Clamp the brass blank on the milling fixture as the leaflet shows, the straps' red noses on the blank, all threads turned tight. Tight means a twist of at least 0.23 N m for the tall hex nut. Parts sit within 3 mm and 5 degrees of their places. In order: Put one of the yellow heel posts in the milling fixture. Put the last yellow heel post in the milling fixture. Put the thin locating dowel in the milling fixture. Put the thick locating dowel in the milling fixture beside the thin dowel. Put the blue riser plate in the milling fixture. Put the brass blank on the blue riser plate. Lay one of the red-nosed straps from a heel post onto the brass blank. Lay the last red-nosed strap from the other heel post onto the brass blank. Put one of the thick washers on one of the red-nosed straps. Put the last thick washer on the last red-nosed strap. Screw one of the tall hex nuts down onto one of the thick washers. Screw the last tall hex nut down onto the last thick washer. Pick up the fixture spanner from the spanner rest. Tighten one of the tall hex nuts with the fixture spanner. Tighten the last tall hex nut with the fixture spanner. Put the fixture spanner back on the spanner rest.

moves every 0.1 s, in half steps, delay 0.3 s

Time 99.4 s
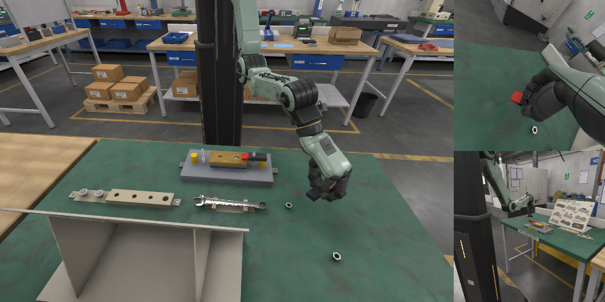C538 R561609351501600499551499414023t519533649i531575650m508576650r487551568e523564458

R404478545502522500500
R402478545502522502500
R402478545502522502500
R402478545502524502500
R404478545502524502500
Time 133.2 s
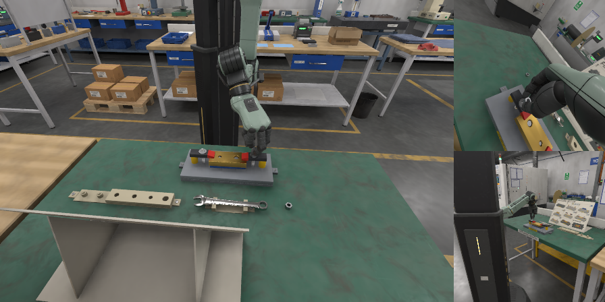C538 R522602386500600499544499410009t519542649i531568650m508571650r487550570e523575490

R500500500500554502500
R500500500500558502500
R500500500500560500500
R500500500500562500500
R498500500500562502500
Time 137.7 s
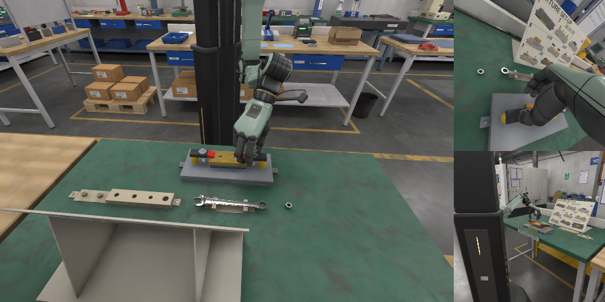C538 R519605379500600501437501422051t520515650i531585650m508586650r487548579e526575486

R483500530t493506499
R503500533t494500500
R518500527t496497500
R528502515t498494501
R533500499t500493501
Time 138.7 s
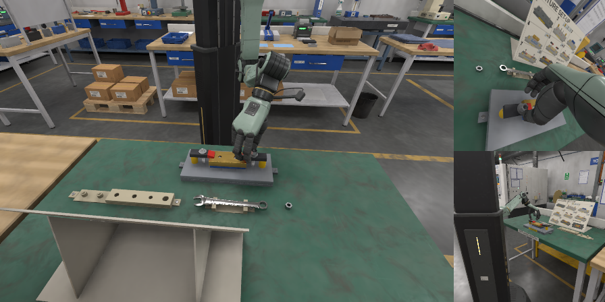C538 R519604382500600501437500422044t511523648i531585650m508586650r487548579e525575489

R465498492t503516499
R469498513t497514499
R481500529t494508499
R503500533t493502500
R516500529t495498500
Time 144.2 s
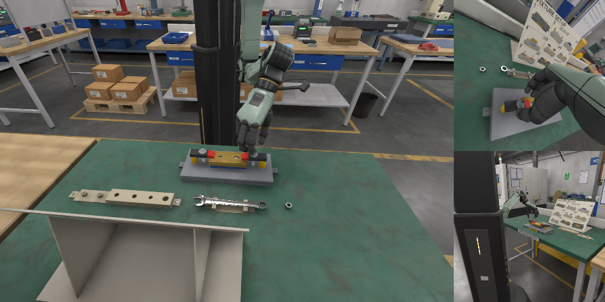C538 R521599386499600500437500422043t524524649i531585650m508586650r487548579e525575491

R506478491t500504499m500498499
R514482474500494500500t500510498i499495499m500495498r500500498
R526494454500486500500t500501500i499500500m500499500r500500501
R537512437500482500500t500506499i500498500m500497500r500500499
R542526428500480498500t499496501i501501501m500501501r500500501
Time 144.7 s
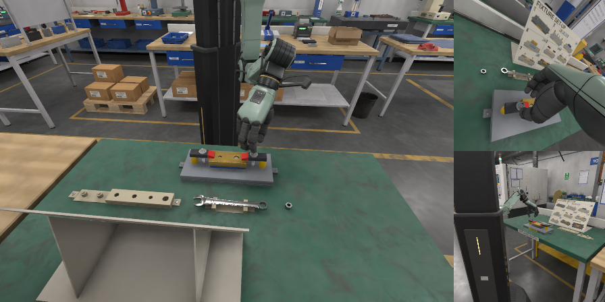C538 R522596385499600500438500421037t520528649i531585650m508584650r487548579e526575489

R545532424498478498500
R545532422498478500500
R543532422498480500500
R543532424498480498500
R540536431496480497500
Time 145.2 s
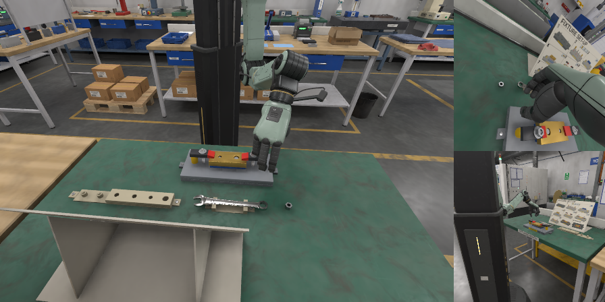C538 R533602366500600501454501411034t519530649i531583650m508583650r487548579e528573476

R533538445496484499500
R522536467498490500500
R508530485
R501516496
hold
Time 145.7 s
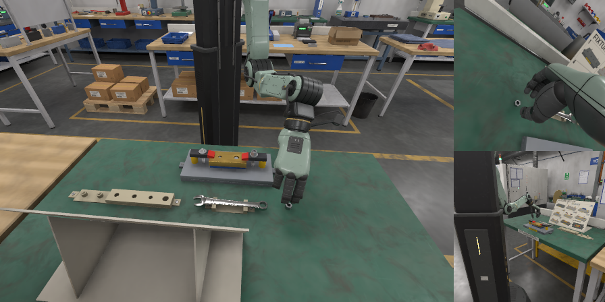C538 R543611348500600501469501405035t519529649i531583650m508583650r487548579e531569461

R500500502
hold
R500502500t500503500i500497500m500498500
R500510500498502500500t500506500i500494500m500495500
R500520500i500494500
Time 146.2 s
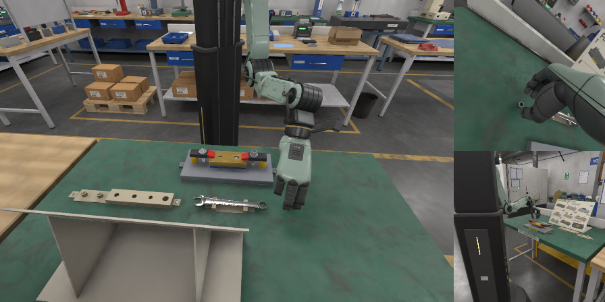C538 R544614347500600501470501405035t519529649i531583650m508583650r487548579e532568460

R500528500498504500500t500505500i500493500m500495500
R500532500t500504500i500494500m500495500
R500530502500502500500t500504500i500493500m500495500
R500522500t500504500i500493500m500495500
R500510500t500505500i500493500m500495500
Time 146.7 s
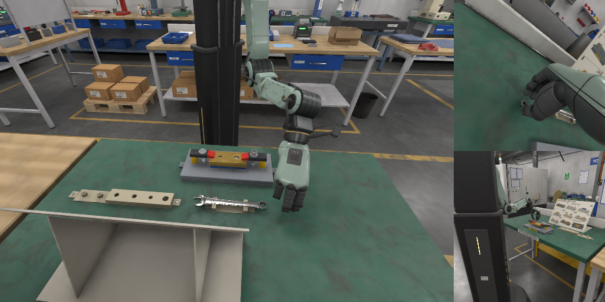C538 R544619347500600499468499405022t519535649i531576650m508577650r487548579e532569461

R500502500t500505500i499493499m500495500
Rt500503500i499493499m500495500
Rt500504499i499497499m500499499
Rt501507497i499497498m500498498r500500497
Rr500500496
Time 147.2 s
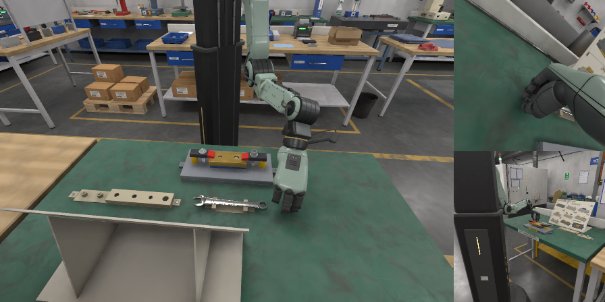C538 R544623347500600499468500405010t519540649i531567651m508571650r487548579e532569461

Ri499498499
Rr500500497
Rt500506499i499497499r500500497
hold
Rr500500497
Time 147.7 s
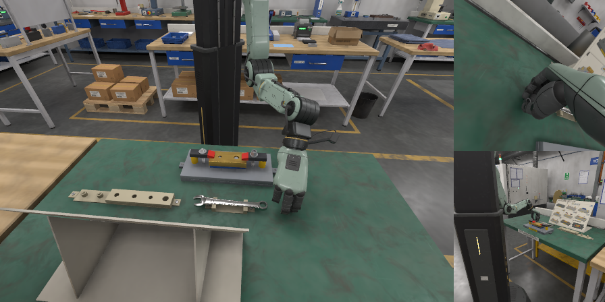C538 R544623347500600499468500405009t520541648i531567650m508571650r487548576e532569461

hold
R500498500r500501497
R500486502
R495472505
R475458516500496500500r500502499
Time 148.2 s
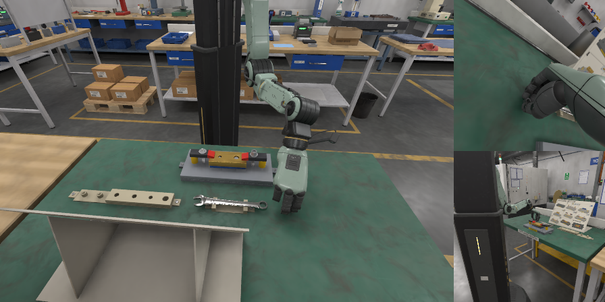C538 R544623347500600499468500405009t519541649i531567650m508571650r487549572e532569461

R452452531500494500500
R434460544500492500500
R423468552500492500500
R420474554502492500500
R420474554502490500500
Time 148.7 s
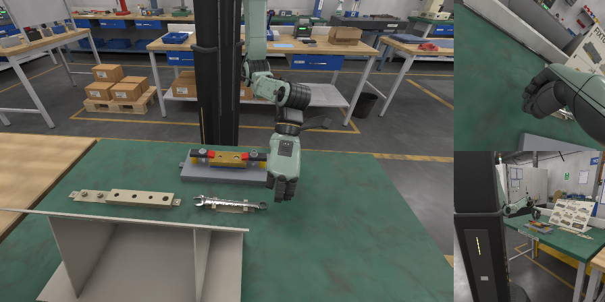C538 R537614352500600499471499404009t519541649i531567650m508571650r487551569e529570465

R420474554502490500500
R418474556502492500500
R418474556502492500500
R418474556502490500500
R418474554500490500500
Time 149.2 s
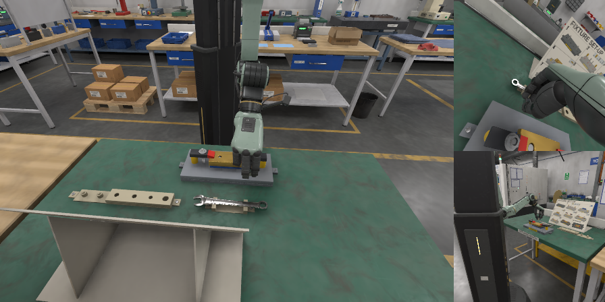C538 R515606367501600499479499402009t519541649i531567650m508571650r487551569e523574479

R420476554502492500500
R421476552502492502500
R425476551502490502500
R439486541502492500500
R455500529502496500500
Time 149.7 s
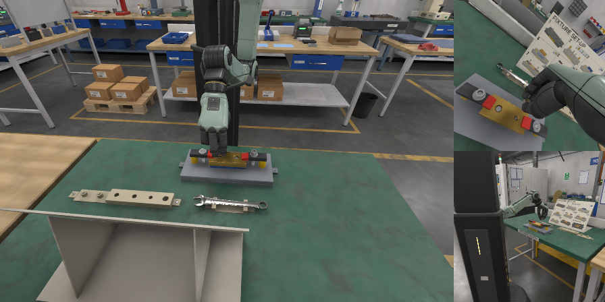C538 R492599382501600499488499401009t519541649i531567650m508571650r487551569e521575487

R475514514
R491522505
R500516500
R502506500
hold
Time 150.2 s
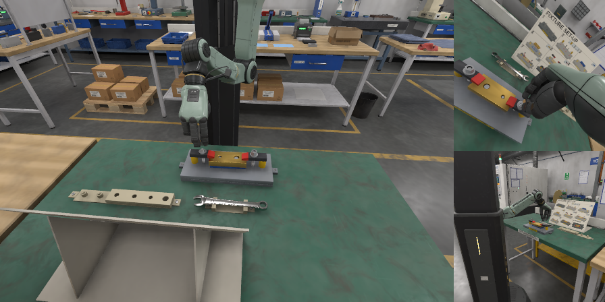C538 R480598391501600499493499400009t519541649i531567650m508571650r487551569e519575488

hold
R498510500
R498518500
R500518500
R500514500500502500500
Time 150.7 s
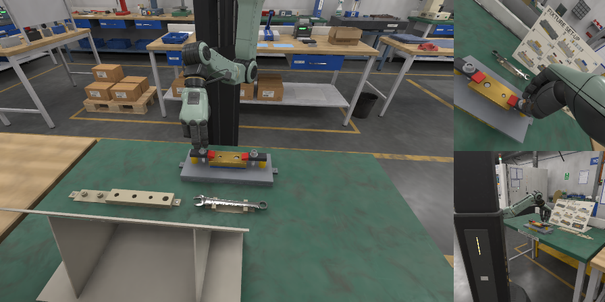C538 R480600391500600499493499400009t519541649i531567650m508571650r487551569e519575489

R500506500500520500500
R500502500500540500500
R500500500500554500500
R500500500500560502500
R500500500500560502500
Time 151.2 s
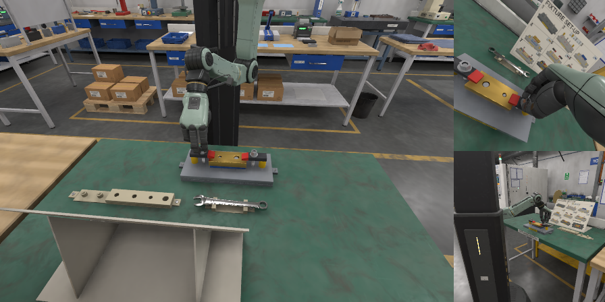C538 R480603390501600500482500402009t519541649i531567650m508571650r487551569e521575490

R500500502500560500500
R500500502500562500500
R500500500500564500500i500497499m500496498
R500500500500560500500
R498500502502552500500
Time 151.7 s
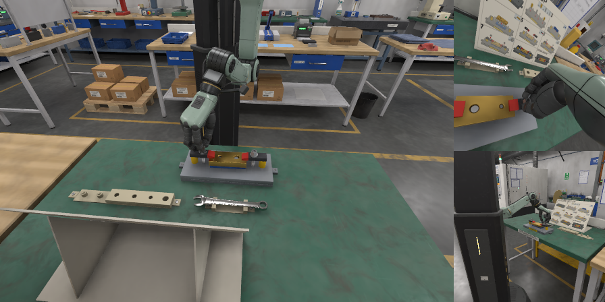C538 R480603390500600499436500423009t519541648i531567650m508571650r487551569e523575493

R500500502502534500500
hold
hold
R490504498m500497499
R481508493t500502500i499499500m500499500
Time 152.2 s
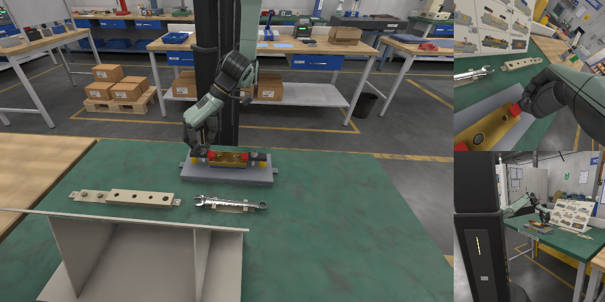C538 R480603390500600499407499464008t519541648i532567650m508570649r487551569e522575486

R477506480t500501499i500501500m500501500
R473504469t500504499m500503501
R465502468500500500500t502507498i501503500m500503500
R457502475m500503500
R456502495t499515497i500503500m500503500
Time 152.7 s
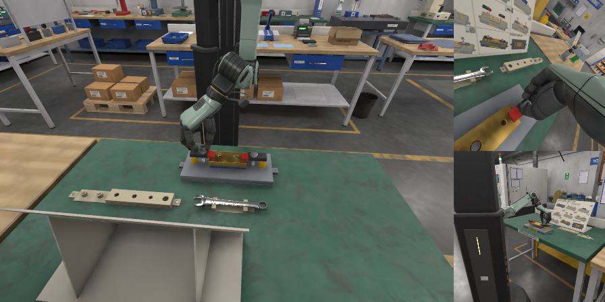C538 R477604388500600500407500464019t517530650i531566650m508569649r487551569e522574483

R467500515t496505498i500507500m500506500r500499502
R487498528t499494500i499512500m500509501r500498505
R505498529t500489500i499514500m500512501r500498507
R519500521t500489501i499511500m500510501r500499506
R526500512t500494500m500505500r500499505
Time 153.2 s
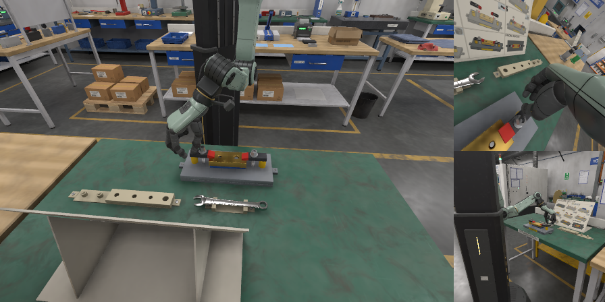C538 R468604387501600500407501464016t519538648i532572650m508575649r487551570e519574479

R531502497t502492501m500501500
R531502485t503493501r500500502
R519500473t506493501
R502500466t508497501r500500501
R483500469t507502500
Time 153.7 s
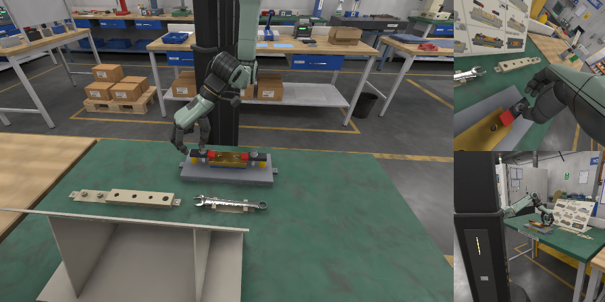C538 R473604391500600500407500464038t514528648i531586650m508586650r487548578e521575484

R469498481t505506500
R466498498t501508499
R471498514t498509499
R486500526t494507499
R501502533t492503500
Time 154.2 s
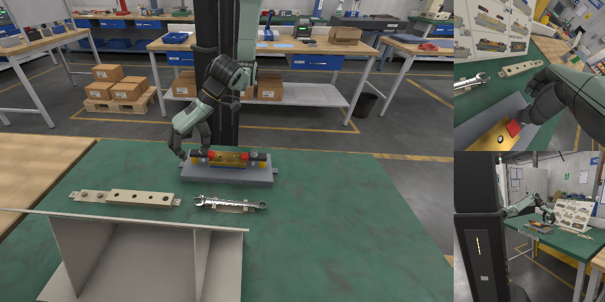C538 R471604384500600500407500464046t526520649i531586650m508586650r487548580e520574479

R518502529t492499500
R530502517t494495501
R535502500t497492501
R531502485t500491501
R517502472t503491501
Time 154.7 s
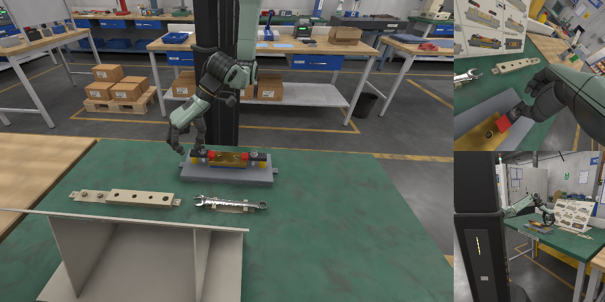C538 R470604391500600500407500464032t518535647i531586650m508586650r487548580e520574483

R500500465t506495501
R482500471t508500501
R469498479t508506501
R466498497t506511500
R467498513t501515499
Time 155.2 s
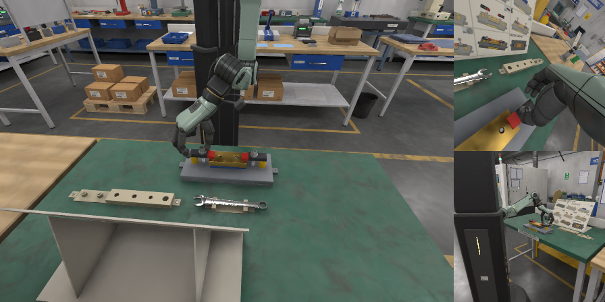C538 R475604387500600500407500464048t513519649i531586650m508586650r487548580e521574481

R481500527t496514498
R498500534t493509499
R518500529t491502500
R532502517t493498500
R533502497t495494501
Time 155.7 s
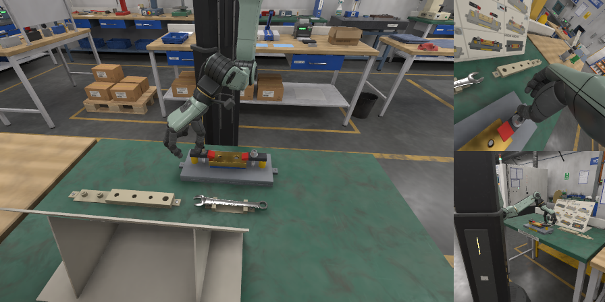C538 R468604387500600500407500464036t528530648i531586650m508586650r487548580e519574480

R529502482t498491501
R517502472t502490502
R502500466t507493501
R483500469t511498501
R469498477t512505500
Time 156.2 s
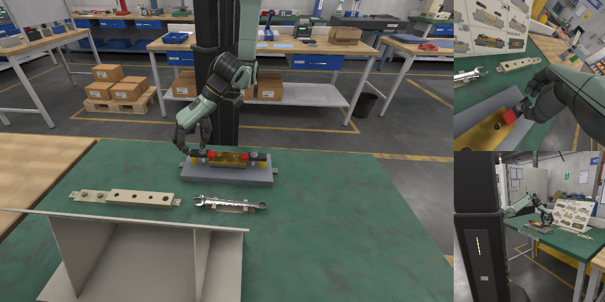C538 R474604390500600500407500464035t511531648i531586650m508586650r487548580e521574484

R465498492t510513500
R466498509t504518499
R480500525t497518498
R498500534t495510499
R518500527t493503499
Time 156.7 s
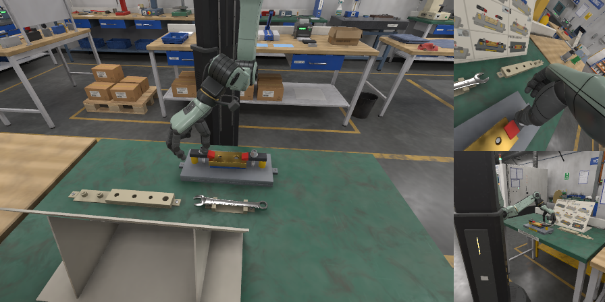C538 R470604385500600500407500464047t528519649i531586650m508586650r487548580e519574479

R528500517t495499500
R521502506t495494501
Rt497489502
Rt499488502
Rt501488502
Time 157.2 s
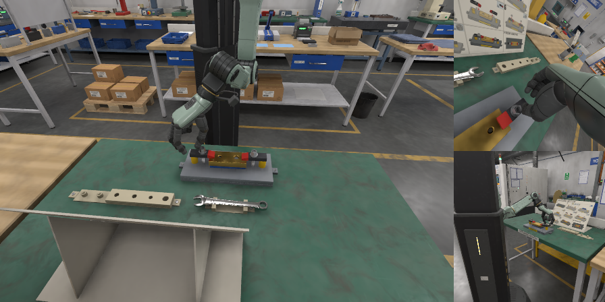C538 R471604391500600500407500464028t519539646i531586650m508586650r487548580e521575484

Rt502491502
R509500493t503494501
R518500487t504497501
R516500478
R505500470t503502500
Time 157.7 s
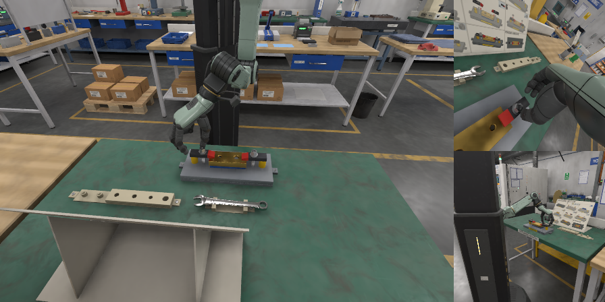C538 R472604391500600500407500464042t516524649i531586650m508586650r487548580e521575485

R488498472t503504499
R475498480t502506499
R467500493t501508499
R466500509t499510499
R478500523t496509499
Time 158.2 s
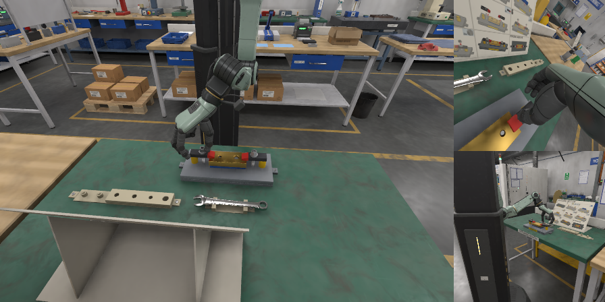C538 R474604385500600500407500464048t521518649i531586650m508586650r487548580e520574480

R495500534t494505499
R511500532t495501500
R525500522t497498500
R531502507t498495501
R530502491t500495501
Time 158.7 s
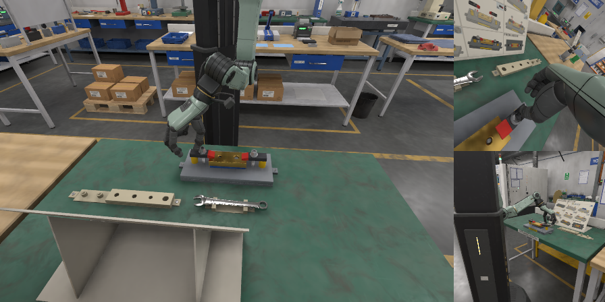C538 R469604389500600500407500464034t520532648i531586650m508586650r487548580e520574481

R522502477t503493501
R507500467t507494501
R491500466t509498501
R474498473t510504500
R465498488t507509500
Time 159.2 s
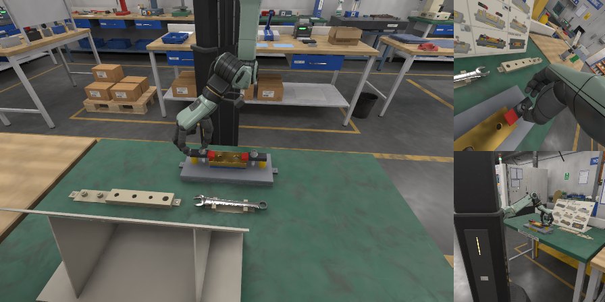C538 R475604389500600500407500464042t512524648i531586650m508586650r487548580e521574484

R465498506t502512499
R474500522t497512499
R493500531t494507499
R511500530t494502500
R525500520t495499500
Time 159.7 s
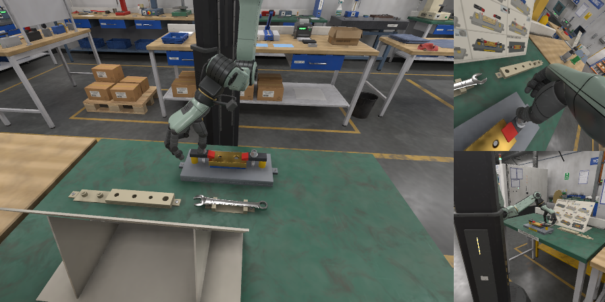C538 R469604385500600500407500464039t527527649i531586650m508586650r487548580e519574479

R531502507t496494501
R532502491t498492501
R524502480t501489502
R511502469t506486503
R500502465t509483503
